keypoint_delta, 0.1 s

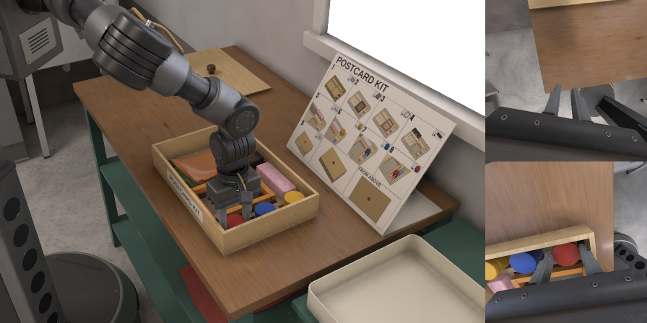R -20 784 851, 1 100 0, -86 1 -52, 49. L -523 637 1587, 26 97 4, 16 0 -99, 20. Base. Camera 842, 0 59 81, 100 0 0

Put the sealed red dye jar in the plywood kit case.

R500500500513500508488500492 L500500500 B500500500
